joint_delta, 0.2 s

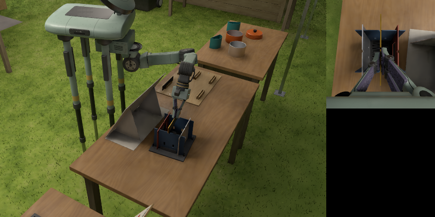R joints -4 101 73 93 73 81 11, 569 -457 182, -10 -41 -90, -97 24 0, 3. Torso joints 609. Base. Camera 662 -1733 1183, -10 79 -60, 99 15 3

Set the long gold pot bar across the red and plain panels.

R495490508508508491501497 B500500500
